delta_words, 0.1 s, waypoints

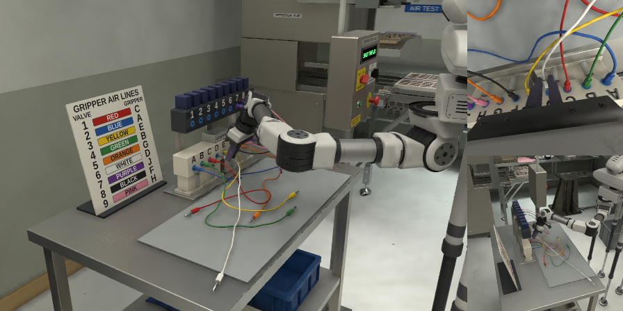R -11 542 1420, -37 90 24, -54 0 -84, 13. Base. Camera 652, 0 35 93, 100 0 0

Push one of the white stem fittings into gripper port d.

R left 5 away 3 tipright 1 close 13 B500499500
